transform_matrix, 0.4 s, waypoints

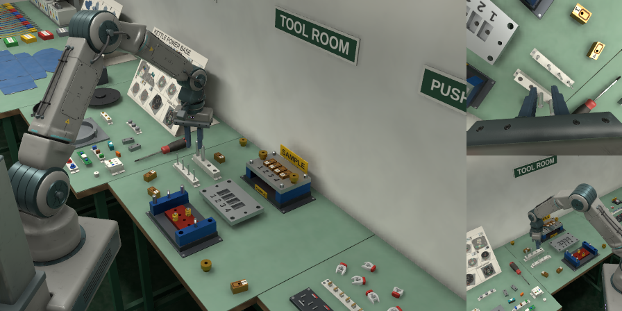R 546 -234 114, 0 1 -100, 2 100 1, 25. Base. Camera -789 -606 943, 83 15 -53, 18 -98 0
matrix: -1.000 0.021 -0.002 0.546 0.021 1.000 0.006 -0.234 0.002 0.006 -1.000 0.114; gripper: 0.025
base: 0.000 0.000 0.000

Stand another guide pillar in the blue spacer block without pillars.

matrix: -1.000 0.022 0.002 0.596 0.022 1.000 0.005 -0.247 -0.002 0.005 -1.000 0.102
